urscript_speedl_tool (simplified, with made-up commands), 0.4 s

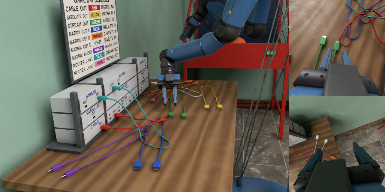R 229 193 1712, -51 82 27, 47 0 88, 94. L 86 397 1155, -3 74 -67, -100 0 4, 32. Base. Camera 446, -2 30 95, 100 6 0

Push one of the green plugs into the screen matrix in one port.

right: speedl(in_tool([0.000, 0.000, 0.000, 0.00, 0.00, 0.00]), a=5)
right: rq_move(0)
left: speedl(in_tool([0.013, -0.007, 0.063, -0.01, 0.00, 0.01]), a=5)
left: rq_move(169)
set_base([0.000, 0.000, 0.000])
